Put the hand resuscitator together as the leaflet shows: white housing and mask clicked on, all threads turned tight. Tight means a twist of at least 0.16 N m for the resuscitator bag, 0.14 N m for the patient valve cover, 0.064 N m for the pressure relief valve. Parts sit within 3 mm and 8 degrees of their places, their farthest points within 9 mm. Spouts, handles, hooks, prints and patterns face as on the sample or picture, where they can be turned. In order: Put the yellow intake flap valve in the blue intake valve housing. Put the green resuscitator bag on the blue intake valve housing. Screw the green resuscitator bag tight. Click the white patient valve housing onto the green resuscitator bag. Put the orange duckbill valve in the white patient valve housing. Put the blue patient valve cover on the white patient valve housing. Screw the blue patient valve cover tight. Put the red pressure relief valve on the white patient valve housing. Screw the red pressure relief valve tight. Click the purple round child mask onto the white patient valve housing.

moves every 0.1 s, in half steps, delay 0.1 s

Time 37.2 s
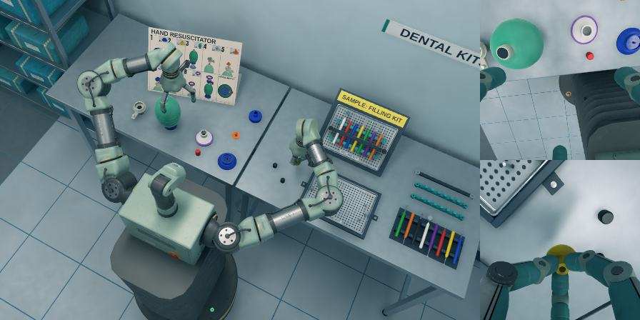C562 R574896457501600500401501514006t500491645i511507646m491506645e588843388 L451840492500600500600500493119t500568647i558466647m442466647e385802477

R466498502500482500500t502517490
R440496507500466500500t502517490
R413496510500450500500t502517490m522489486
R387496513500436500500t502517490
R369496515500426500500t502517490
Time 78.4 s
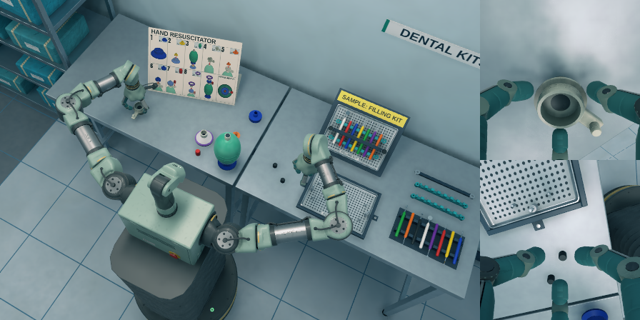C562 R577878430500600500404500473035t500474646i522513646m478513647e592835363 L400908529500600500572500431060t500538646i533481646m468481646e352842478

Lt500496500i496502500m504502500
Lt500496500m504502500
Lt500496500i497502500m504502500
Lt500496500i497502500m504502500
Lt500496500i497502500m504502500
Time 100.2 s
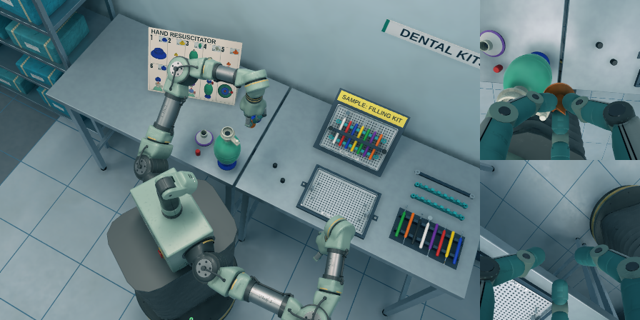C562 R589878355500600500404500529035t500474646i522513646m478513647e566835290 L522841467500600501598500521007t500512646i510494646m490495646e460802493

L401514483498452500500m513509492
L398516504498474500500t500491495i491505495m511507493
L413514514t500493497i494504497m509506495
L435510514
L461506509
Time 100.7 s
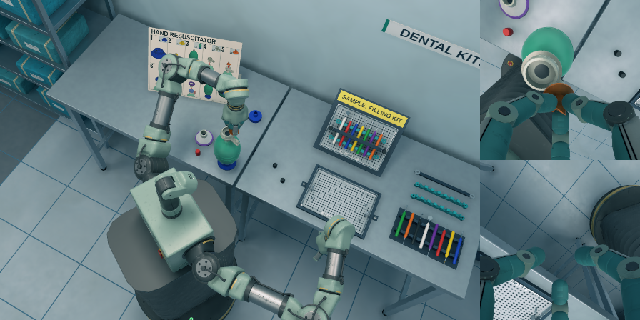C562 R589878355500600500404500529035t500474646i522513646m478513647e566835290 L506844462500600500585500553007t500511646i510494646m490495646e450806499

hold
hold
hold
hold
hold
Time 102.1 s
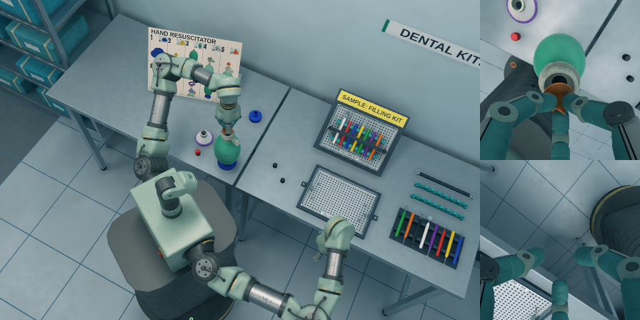C562 R589878355500600500404500529035t500474646i522513646m478513647e566835290 L501846465500600500585500552007t500512646i510494646m490495646e446808502

L496528504
L498528502
L498528500
L498524500
L498518500
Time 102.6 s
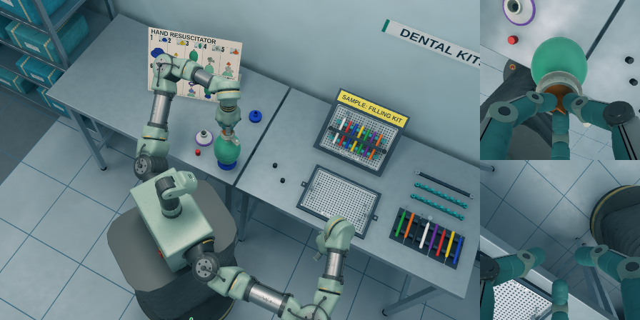C562 R589878355500600500404500529035t500474646i522513646m478513647e566835290 L501852466500600500586500551007t500512646i510494646m490495646e445812504

L496512498t499492496
hold
hold
L498500500t499491496i492506495m511507494
Lt499490495i490507494m512508493
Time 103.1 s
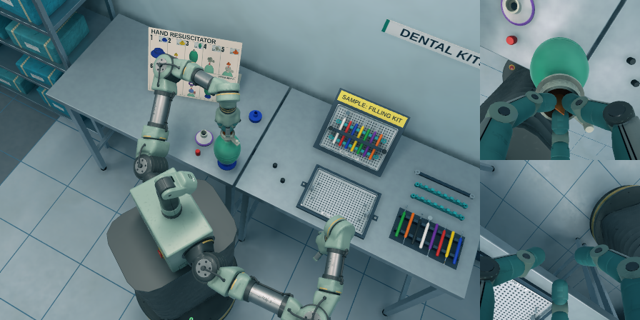C562 R589878355500600500404500529035t500474646i522513646m478513647e566835290 L501854466501600500586500551007t500511646i511493646m490495646e446813505

Lt499489494i489508493m513509492
Lt499492496i492506495m510507494
Lt500497499i497502498m503502498
Lt500501500i501500500m499500500
Lt500502500i502499500m498499500
Lt500504500i503499500m497499500
Lt500504500i504498500m496498500
Lt500504500
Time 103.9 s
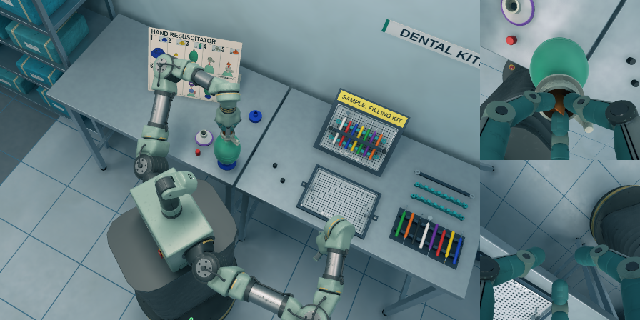C562 R589878355500600500404500529035t500474646i522513646m478513647e566835290 L501854466501600500586500551011t500513646i512492646m488493646e446813505

Lt500505501i504497501
L498496500i505497501m496498501
L498490500t500505502i506497502
L498482500t500506502i506496502m495497501
L507472505t500506502i506497502
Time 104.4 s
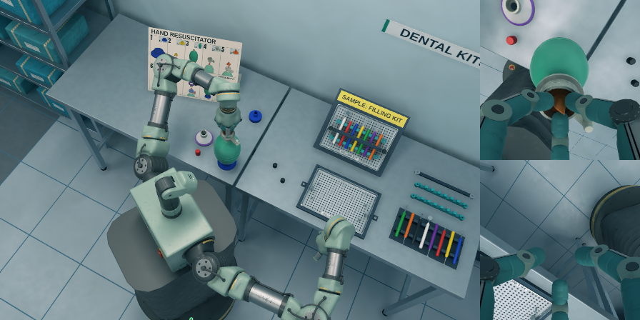C562 R589878355500600500404500529035t500474646i522513646m478513647e566835290 L501853466501600500586500551016t500516646i515491646m486492646e446813505

L519464512500496500500i502499501m499499501
L541466527500490500500t500500501i498501500
L563478541502484500500t500504500i502499500m496498500
L579502559502478500500t500512500i510495500m489493500
L583528573502474500500t500520500i518490500m482489500
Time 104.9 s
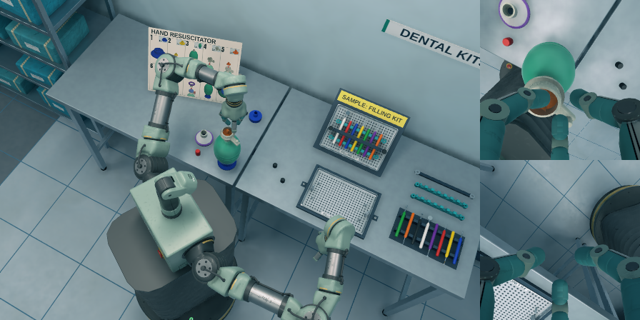C562 R589878355500600500404500529035t500474646i522513646m478513647e566835290 L508848470500600500583500556026t500522647i518489647m482490647e448810502

L574556586500470500500t500523500i521488500m479488500
L559578594500470500500t500516499
L543594598500470500500
L534602601502470500500
L528606601502470498500
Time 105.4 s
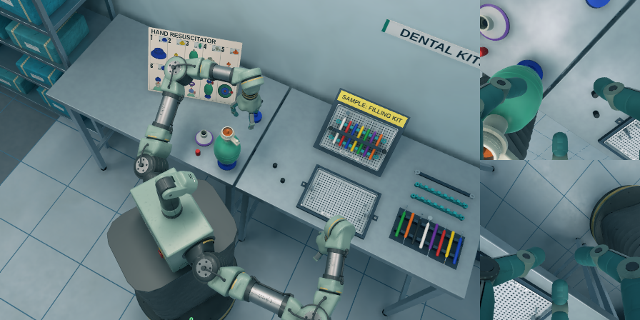C562 R589878355500600500404500529035t500474646i522513646m478513647e566835290 L521861486500600500571501570076t500547647i540477647m460477647e455815504

L528606601502470498500
L528608601500470498500
L528608601500470500500
L528608601502470500500
L526606600502470500500
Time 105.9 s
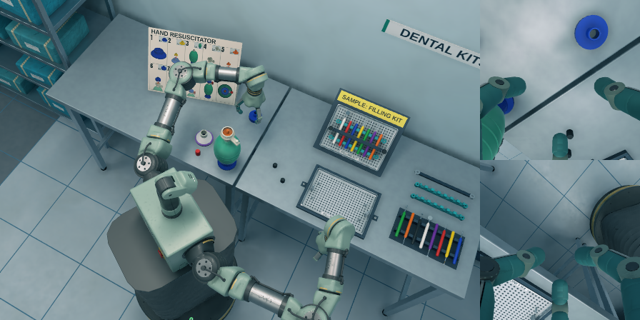C562 R589878355500600500404500529035t500474646i522513646m478513647e566835290 L527881506500600499556501583078t500547646i541477647m460477647e457828509

L525598592502472500500
L522588582502474498500
L516568565502480498500
L511548545502486498500
L505526526
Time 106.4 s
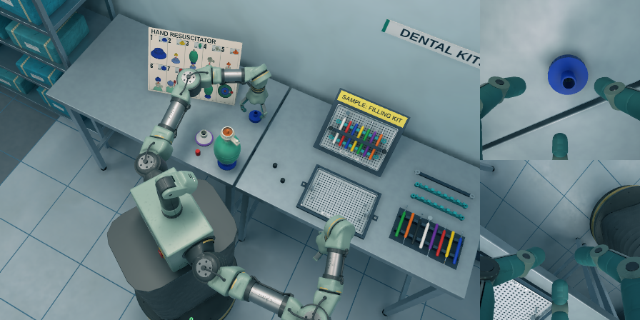C562 R589878355500600500404500529035t500474646i522513646m478513647e566835290 L532899522500600500541500591078t500547646i541477647m460477647e462840510

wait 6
L498498498
hold
hold
L500506496
L500518496
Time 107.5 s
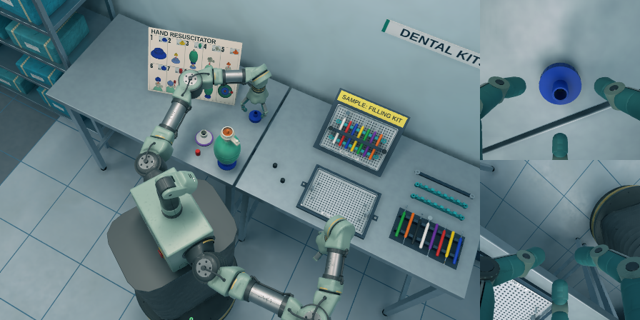C562 R589878355500600500404500529035t500474646i522513646m478513647e566835290 L533902525500600500539499592078t500547646i541477647m460477647e463842510

L502540496500500502500
L500558496
L500564496
L498556498
L498542498
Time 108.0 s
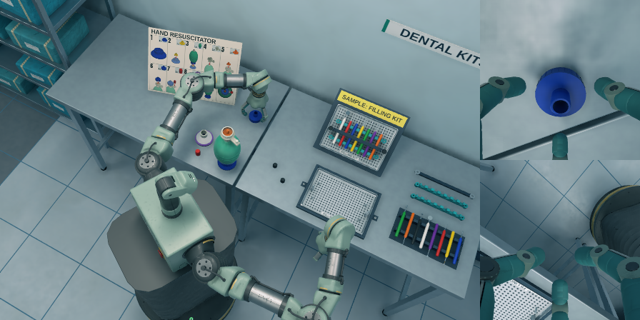C562 R589878355500600500404500529035t500474646i522513646m478513647e566835290 L533910524499600500539500592078t500547646i541477647m460477647e464846510

L498526498
hold
hold
hold
hold
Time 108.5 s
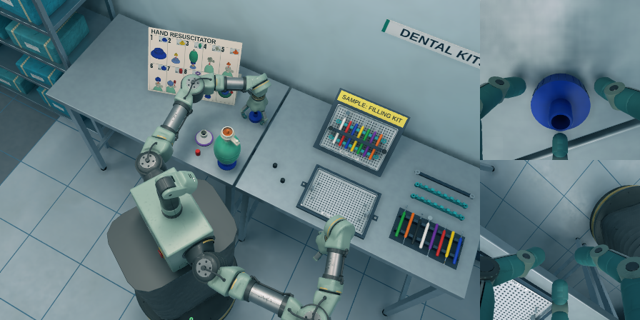C562 R589878355500600500404500529035t500474646i522513646m478513647e566835290 L533915524500600500539500592078t500547646i541477647m460477647e464850510

Lt500496500i496502500m504502500
Lt500495500
Lt500495500i496503500m504502500
Lt500495500i496503500m505503500
Lt500495500i495503500m505503500
Lt500495500i495503500m505503500
Lt500495500i495503500m505503500
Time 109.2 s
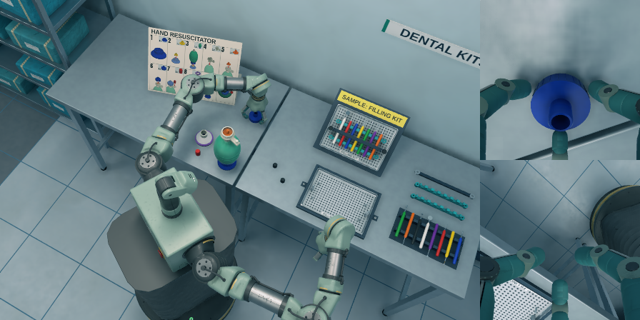C562 R589878355500600500404500529035t500474646i522513646m478513647e566835290 L533915524500600500539500592064t500540646i535480647m466480647e464850510

Lt500495500i495503500m505503500
Lt500500501i499500500m505503500
Lt500495499i492504498m508504498
Lt500481494i476514490m523513490
Lt500469487i463521480m535520480
Lt500467485i461523476m538522476
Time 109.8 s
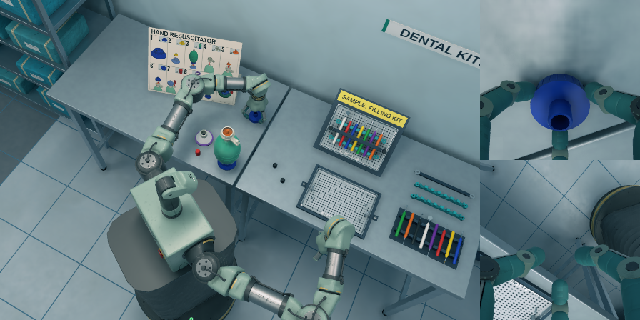C562 R589878355500600500404500529035t500474646i522513646m478513647e566835290 L533915524500600500539500592054t500536647i531482647m471483647e464850510

L498496500
L498490498
L496476496498498500500t500469486
L493456493498494500500
L488432481500486500500
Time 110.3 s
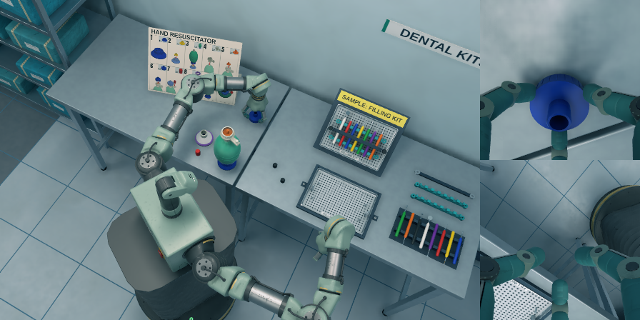C562 R589878355500600500404500529035t500474646i522513646m478513647e566835290 L533914524499600500539500592051t500534646i530482646m472483646e464849510

L484412470500476498500
L476396452500464500500
L471386439500454500500
L466382431500448500500
L463380428500444500500
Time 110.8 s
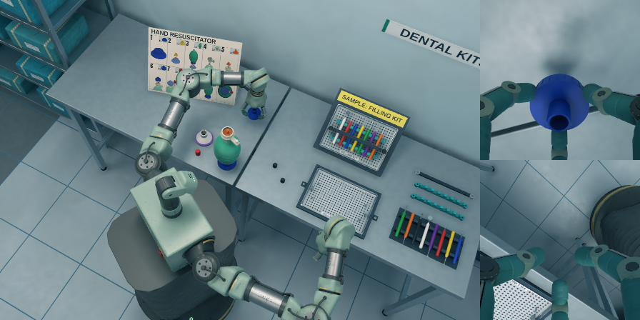C562 R589878355500600500404500529035t500474646i522513646m478513647e566835290 L531899518500600500523500597051t500534646i530482646m472483646e460841511

L461380426500444500500
L461378424500444500500
L461378424498442500500
L461378424498442500500
L463378424498442500500
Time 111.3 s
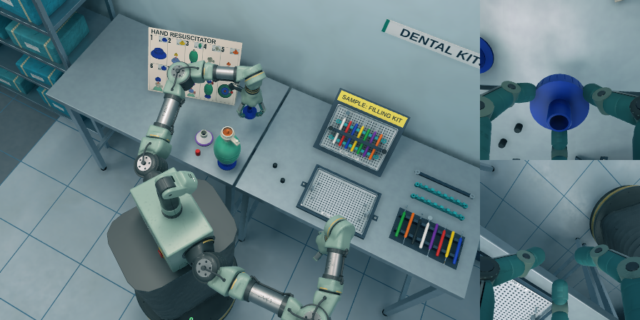C562 R589878355500600500404500529035t500474646i522513646m478513647e566835290 L524876504500600500486500599051t500534646i530482646m472483646e454829510

L463380424500442502500
L463380424500442502500
L461384422500442502500
L458396416498444500500
L455414409498444500500
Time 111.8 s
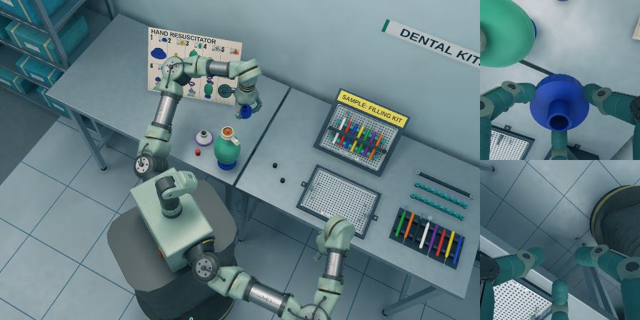C562 R589878355500600500404500529035t500474646i522513646m478513647e566835290 L517853490500600500450500586051t500534646i530482646m472483646e452817505

L453440407498448500500
L453462409500452500500
L461480426500462500500
L470490445500474500500
L480496468498484500500
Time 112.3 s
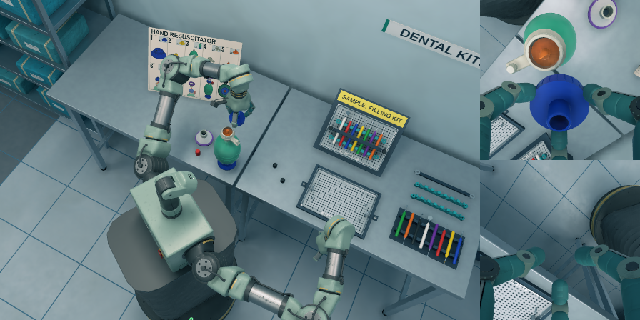C562 R589878355500600500404500529035t500474646i522513646m478513647e566835290 L509842472500600500424500565051t500534646i530482646m472483646e452811502

Li462524476m536523476
hold
hold
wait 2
L489502495500500502500
L481506492
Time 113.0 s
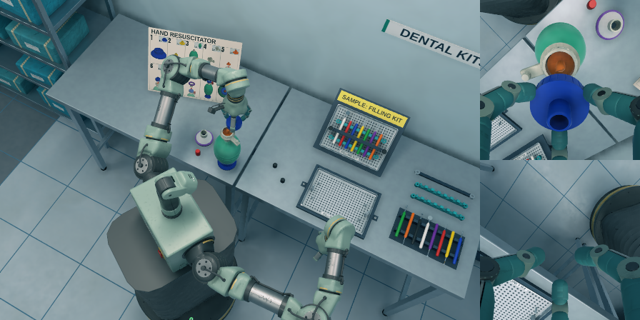C562 R589878355500600500404500529035t500474646i522513646m478513647e566835290 L507841468500600499420501560051t500534646i530483646m472483646e453812502

L468514488498500502500
L462518484
L466522488
L477526491
L487528495
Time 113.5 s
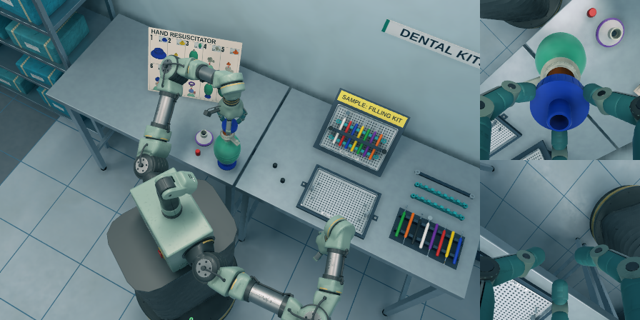C562 R589878355500600500404500529035t500474646i522513646m478513647e566835290 L503844466499600499420500559051t500534646i530483646m472483646e451814504

L494528497
L496530498
L496530498
L496530500
L496528500
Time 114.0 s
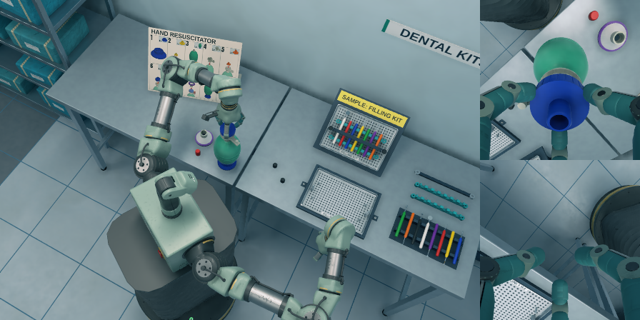C562 R589878355500600500404500529035t500474646i522513646m478513647e566835290 L501850466499600499420500560051t500534646i530483646m472483646e451819506

L498522500m535523477
L498516500500502500500
L498512500500516502500
L498512500500534502500
L498512500500568502500
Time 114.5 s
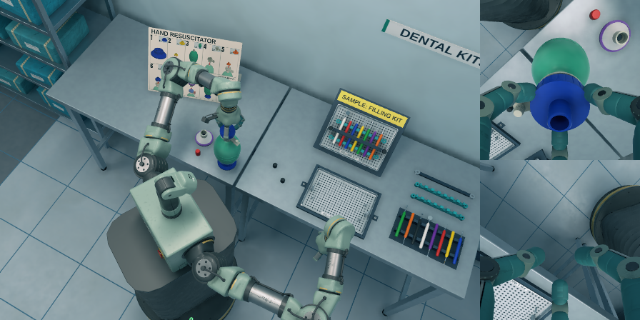C562 R589878355500600500404500529035t500474646i522513646m478513647e566835290 L501853466499600499421500561051t500534646i530483646m472484646e452821507

L498512500500600502500
L498512500498628500500
L498512498498642500500
L498512498498650500500i462522477m537521478
L498512498500654500500
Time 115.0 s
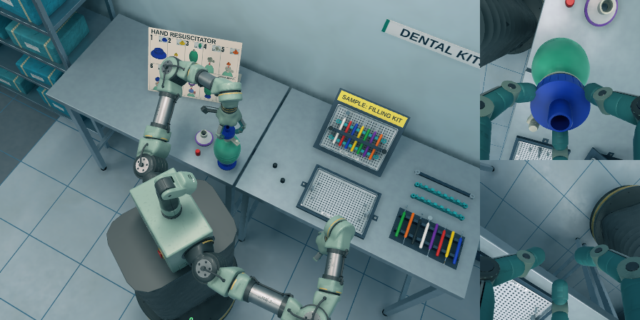C562 R589878355500600500404500529035t500474646i522513646m478513647e566835290 L502853465499600499470500595051t500535646i530483646m472484645e451818506

L498512498500656500500
L498510498500656500500
L498512500500654500500
L498512500500654500500
L498512500500654500500
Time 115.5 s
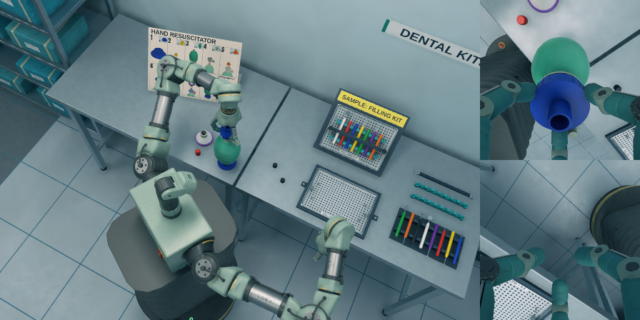C562 R589878355500600500404500529035t500474646i522513646m478513647e566835290 L501853465499600501564500577051t500535646i530483646m473484645e449815505

L498512500500656500500
L498512500500656500500
L496512500500656500500
L496512500500654500500
L496512500498654500500
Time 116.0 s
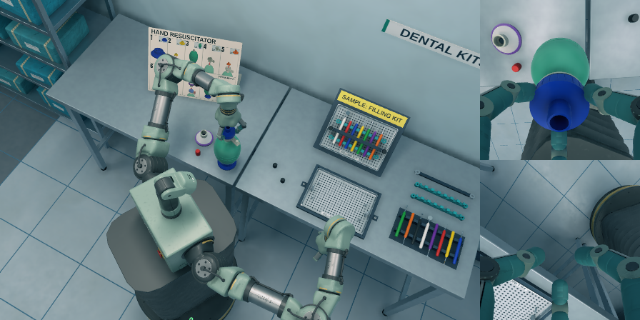C562 R589878355500600500404500529035t500474646i522513646m478513647e566835290 L501853465500600502599500487051t500534646i530483646m473483645e447812504

L496512500498654500500
L498512502498656500500
L496512502500652500500
L498512502500644500500
L498512500498618500500
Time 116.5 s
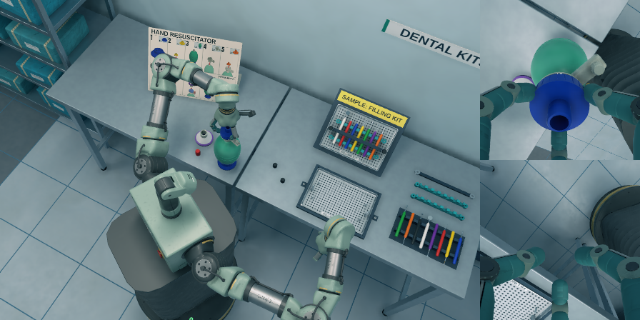C562 R589878355500600500404500529035t500474646i522513646m478513647e566835290 L501854465502600501543500410051t500534646i530483646m473483645e445812504

L498512500498590500500
L498512500498556500500
hold
hold
hold
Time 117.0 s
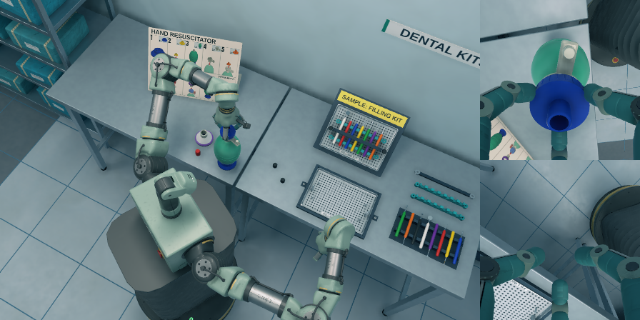C562 R589878355500600500404500529035t500474646i522513646m478513647e566835290 L501854465502600500487500401051t500534646i530483646m473483645e444811504

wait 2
Lt500484495i479512492m520512492
L498510498t500499500i499500500m501500500
Lt500502500i501500500m499500500
Lt500503500i502500500m499500500
L498506500t500504500i502500500m498499500
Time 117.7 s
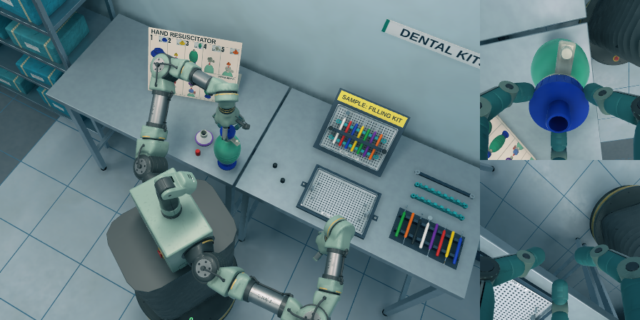C562 R589878355500600500404500529035t500474646i522513646m478513647e566835290 L501854465502600500485500401056t500535646i532481646m470481646e444812504

Lt500505500i504498500m495497500
Lt500505500i504498500m494497500
Lt500503500m495498500
Lt500501501m497499501
Lm499500501
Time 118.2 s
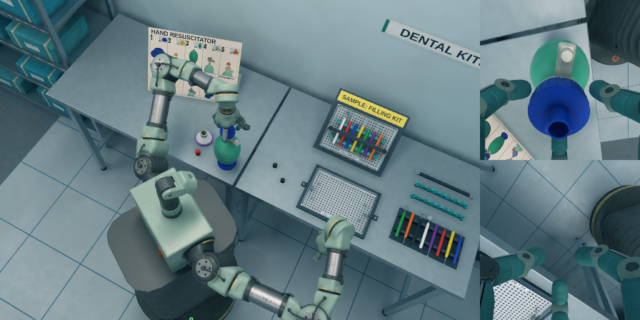C562 R589878355500600500404500529035t500474646i522513646m478513647e566835290 L501855465502600499485500401067t500542646i536479646m464479646e444812505

L498496500
L496494500
L496490500500496500500
L498486498500490500500
L498480500500470502500
L500474500500440504500
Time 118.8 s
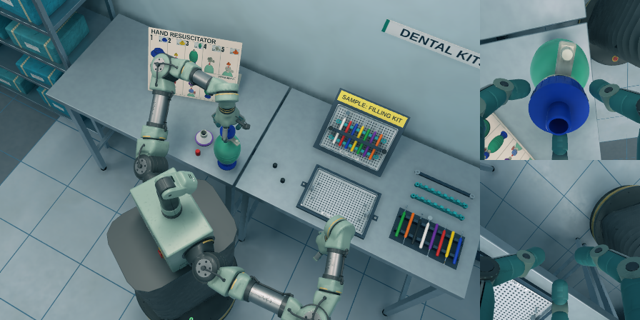C562 R589878355500600500404500529035t500474646i522513646m478513647e566835290 L501854465502600499486500401068t500542647i536479646m463479647e443812504

L500474500500406504500
L500480500500376504500
L498486498500356502500
L498492500500346500500
L498496500500342500500
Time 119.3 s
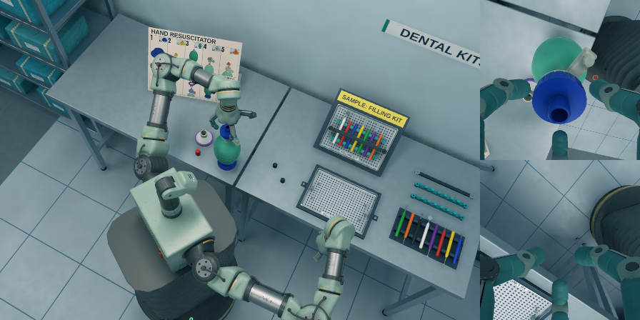C562 R589878355500600500404500529035t500474646i522513646m478513647e566835290 L501850465500600500544500410068t500542647i536479646m463479647e445810503

L498498500500340500500e506506501
L498500500500340500500
L498498498500340500500
L496498498500340500500
L496498498500340500500
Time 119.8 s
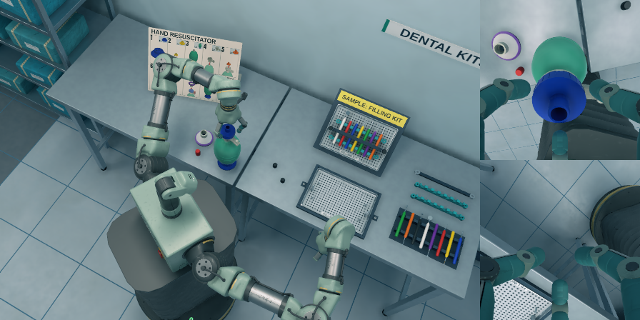C562 R589878355500600500404500529035t500474646i522513646m478513647e566835290 L501850466500600500600500493068t500542647i536479646m463479647e446811504

L496498500502340500500
L498498500500340500500
L498498500500340500500
L498498500500340500500
L498498500500340500500
